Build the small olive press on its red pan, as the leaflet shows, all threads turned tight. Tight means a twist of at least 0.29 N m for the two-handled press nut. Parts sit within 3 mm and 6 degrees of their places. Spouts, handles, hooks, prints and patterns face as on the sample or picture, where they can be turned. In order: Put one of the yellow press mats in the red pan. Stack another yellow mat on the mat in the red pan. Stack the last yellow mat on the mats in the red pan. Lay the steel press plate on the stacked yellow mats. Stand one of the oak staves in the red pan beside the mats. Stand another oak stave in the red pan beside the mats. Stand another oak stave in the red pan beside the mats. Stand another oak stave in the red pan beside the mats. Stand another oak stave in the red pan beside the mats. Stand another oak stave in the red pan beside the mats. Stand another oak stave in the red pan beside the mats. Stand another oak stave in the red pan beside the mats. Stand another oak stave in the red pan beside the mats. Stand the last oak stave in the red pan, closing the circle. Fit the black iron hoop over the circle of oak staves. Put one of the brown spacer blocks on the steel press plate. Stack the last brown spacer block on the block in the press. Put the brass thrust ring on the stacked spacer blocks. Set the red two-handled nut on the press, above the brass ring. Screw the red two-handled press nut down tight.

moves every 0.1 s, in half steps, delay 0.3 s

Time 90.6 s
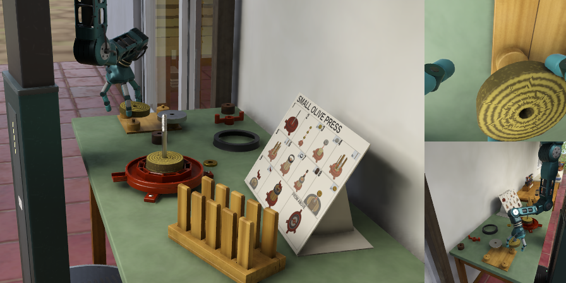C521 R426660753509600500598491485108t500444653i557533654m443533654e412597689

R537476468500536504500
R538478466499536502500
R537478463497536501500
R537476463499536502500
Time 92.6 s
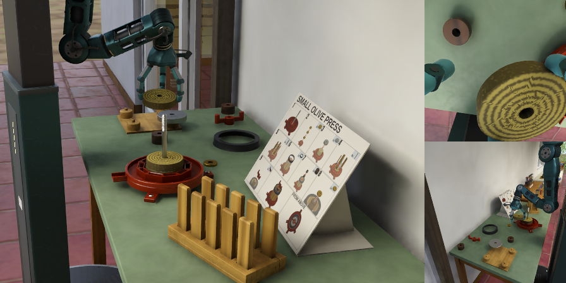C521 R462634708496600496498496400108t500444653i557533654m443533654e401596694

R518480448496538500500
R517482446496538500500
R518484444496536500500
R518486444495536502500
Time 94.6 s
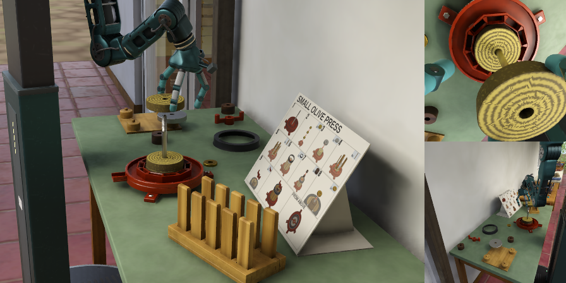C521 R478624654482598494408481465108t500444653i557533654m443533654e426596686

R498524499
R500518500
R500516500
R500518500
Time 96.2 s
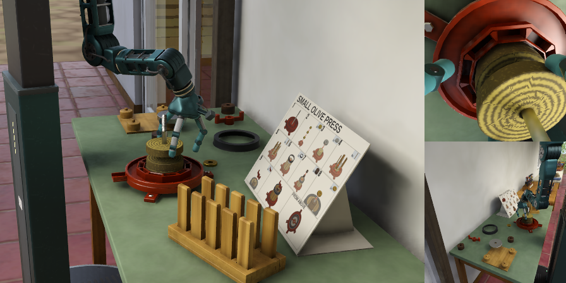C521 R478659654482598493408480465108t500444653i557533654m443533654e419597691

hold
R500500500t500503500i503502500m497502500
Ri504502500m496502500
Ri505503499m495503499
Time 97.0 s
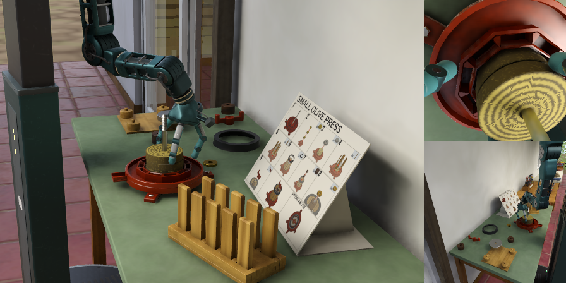C521 R478662654482598493408481465112t500447653i561535653m439535654e419597691

Rt500502500
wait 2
R500472500t500485501i498499500m502499500
R501448503501498498500t500478500
R499448520503488495500
R497460544504476493500t500490499
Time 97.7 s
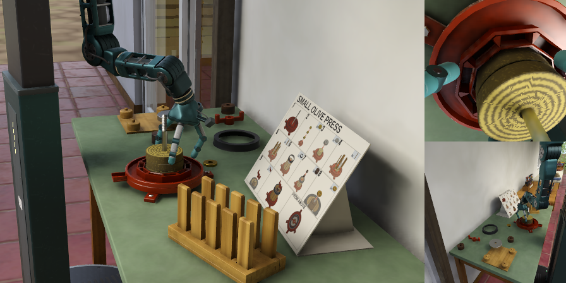C521 R478662654482598493408481465116t500450652i564537653m436537652e419597691

R498478573504474493500
R499494597505476496500
R498502607504478497500
R496506606504478497500
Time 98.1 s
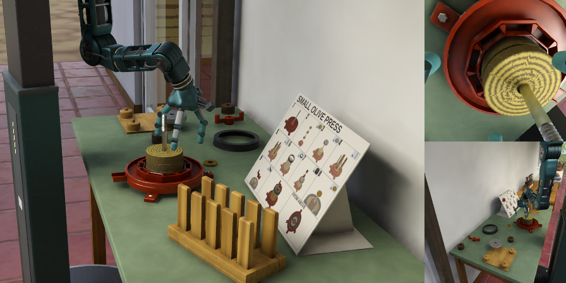C521 R478652658486599493411485456128t500429653i563536653m437536652e416597693

R494508605505480496500
R492510606506480497500
R490510605506480497500
R490510605506480497500
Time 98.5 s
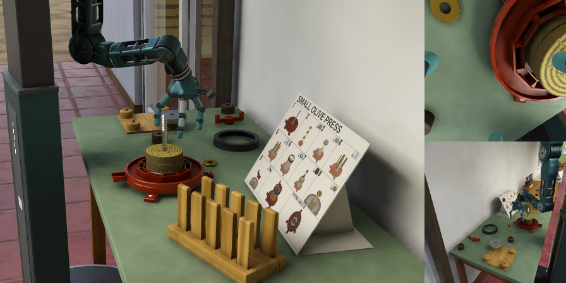C521 R478651678490599493419487443128t500428652i563536653m437536652e407597697

R489510607506480497500
R489512607505480498500
R487512606505480498500
R489510607506480497500
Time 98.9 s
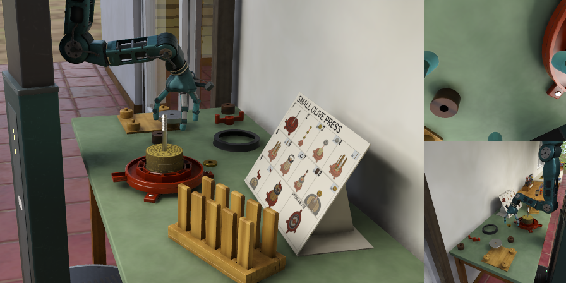C521 R476653701493600494429491430128t500428652i563536653m437536652e401596694

R487510606506480497500
R485510605505480498500
R484510607505482498500
R484510607504482497500
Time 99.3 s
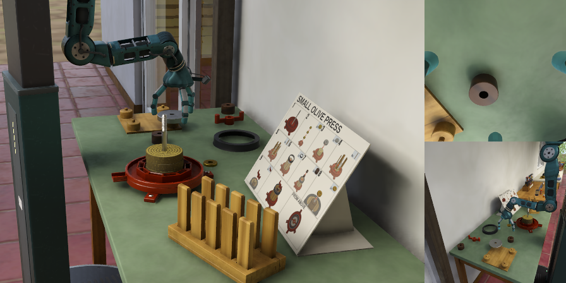C521 R473656727496600496442495419128t500428652i563536653m437536652e404596689

R485510605504482497500
R485510598504484497500
R487506577503488499500
R491504552503492499500
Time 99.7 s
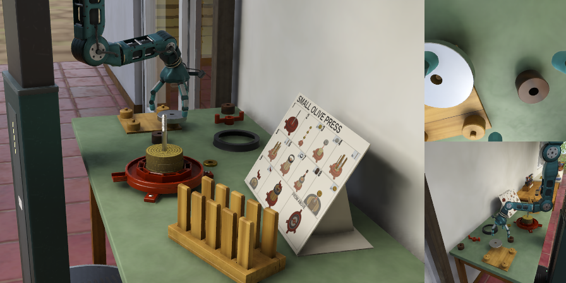C521 R469658747498600498453497412128t500428652i563536653m437536652e412597692

R496502525503496499500
hold
hold
hold
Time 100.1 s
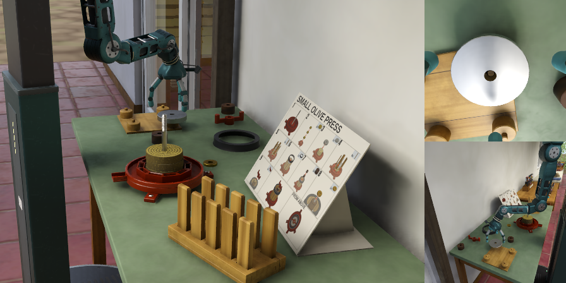C521 R466660767500600499464499407128t500428652i563536653m437536652e419597700

R501516498t500505500i498499500m503498500
R500532496i496498500m504497500
R500538496
R501536498t500502501i497498501m504498501
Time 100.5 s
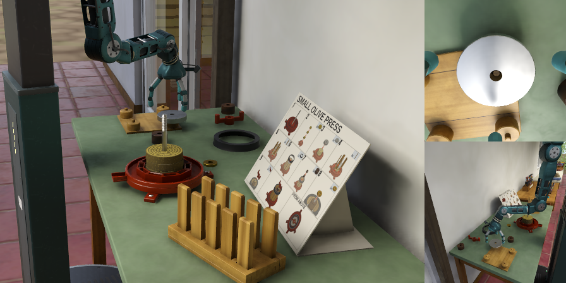C521 R466660768500600500464500407128t500428652i563536653m437536652e419597700

R502532501t500511501i486492501m515491501
R500526500t500499500i500500499m501499500
R498516499t500506500i490494500m510494500
Rt500495499i506504499m493504499
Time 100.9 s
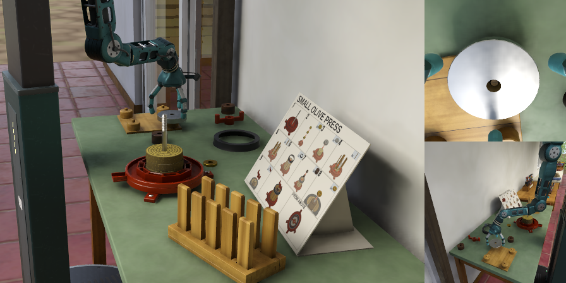C521 R466667767500600500464500407119t500432653i559534653m441534652e420597700

hold
hold
Rt500498500
Rt500506500i498499500m503499500
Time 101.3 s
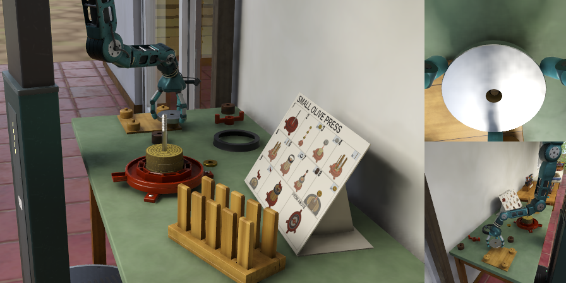C521 R466671767500600500464500407104t500437653i552530653m450529653e420597701

Rt500508500i496498500m504497500
Rt500506500
Ri496498500m504497500
Rt500496500i496498500m505497500
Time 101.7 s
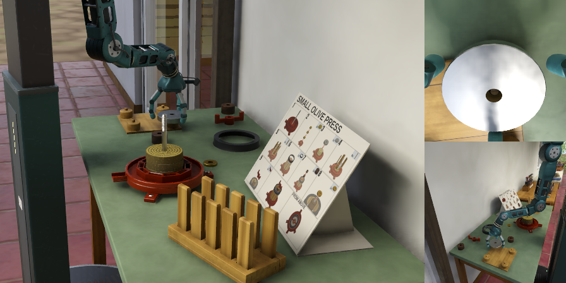C521 R466671767500600500464500407116t500434653i558533653m443533652e420597701

Ri496498500
Ri496498500m505497500
Ri496498500m505497500
Ri496498500m501500500
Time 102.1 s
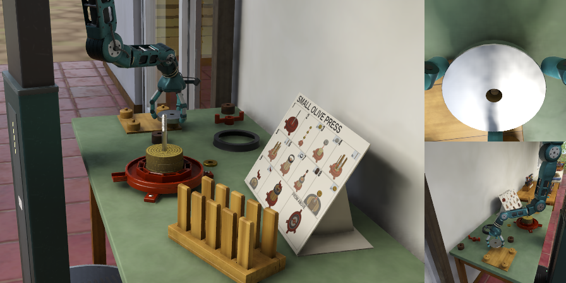C521 R466671767500600500464500407104t500438653i552530653m449529652e420597701

Ri496498500
Rt500502500i499500500m501500500
Rt500513500i489494499m512493499
Rt500526498i473485495m528484495
Rt500536494i459476486m542476486
R502496501t500537493i455474483m545474483
R502480501
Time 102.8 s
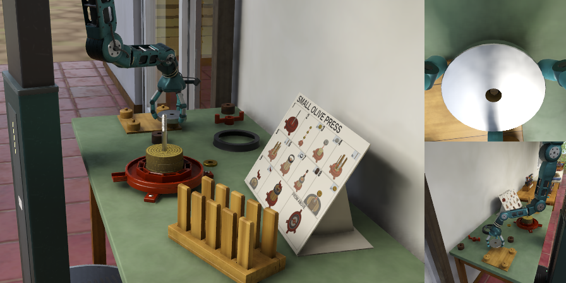C521 R466671767500600500464500407098t500439653i548528653m452528652e420597701

R503460499
R504444488503508499500
R504432471504518502500
R509432444502522501500
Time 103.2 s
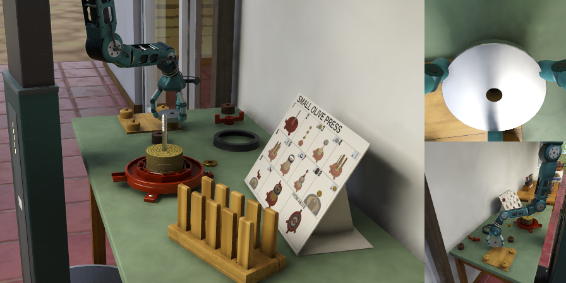C521 R466669767500600500464500407094t500442652i547527652m454527652e420597701

R515440420500522500500
R516448405499522502500
R519452404499520502500
R517454403499520502500
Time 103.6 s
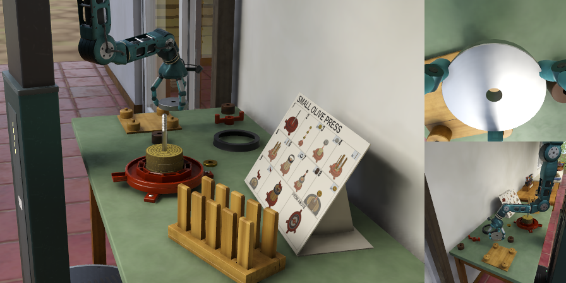C521 R468656759499600501452501412094t500442652i547527652m454527652e416597695

R517456403497520501500i455475483m545476483
R515458402497520501500i455475483m545476483
R514458401497520501500i455475483m545476483
R510458399497520501500i455475483m545476483
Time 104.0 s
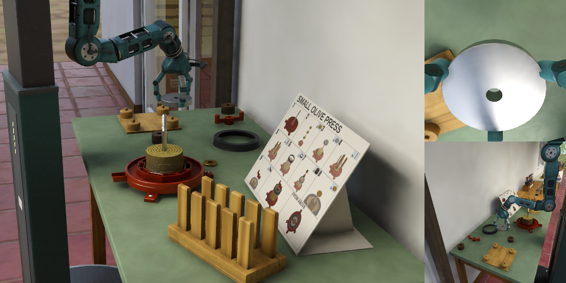C521 R471646737498600502439500421094t500442652i547527652m454527652e407597689

R507458400497520501500i455475483m545476483
R506460399497520501500i455475483m545476483
R503460400497522501500i455475483m545476483
R498462400498522499500i455475483m545477483
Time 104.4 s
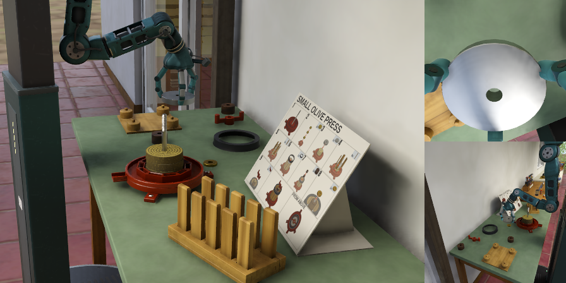C521 R474638716497600501427499431094t500442652i547527652m454527652e400596691

R495464398496522498500i455475483m545477483
R493466397496522498500i455475483m545477483
R491466396496522498500i455475483m545477483
R490472395496522498500i455476483m545477483
